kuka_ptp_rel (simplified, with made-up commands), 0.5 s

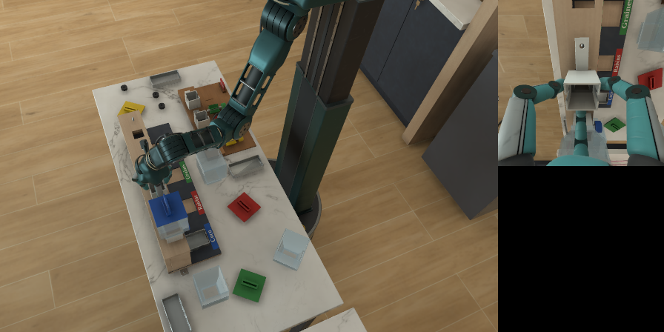R joints -26 28 91 -33 -93 -134, 536 157 204, 0 -1 -100, -87 49 -1, 48, tips 0 -33 152, 32 19 152, -23 13 152. Torso joints 725. Base. Camera 585 851 1347, -26 -49 -83, -92 38 6

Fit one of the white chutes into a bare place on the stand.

PTP_REL {A1 0.47, A2 -0.65, A3 0.30, A4 1.17, A5 0.55, A6 0.46}
GRIP(33.5)
SET_index({index_x -1.0, index_y 0.0, index_z 0.0})
